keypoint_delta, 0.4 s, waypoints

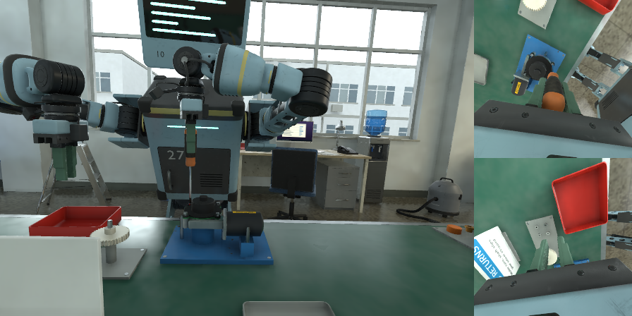R -385 131 535, 0 100 0, -3 0 100, 19. L -120 70 626, 1 100 1, -27 -1 96, 29. Base. Camera 318, 1 15 99, 100 -4 0

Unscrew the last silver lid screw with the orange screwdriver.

R500500500 L499502499498500464504499533 B500500500
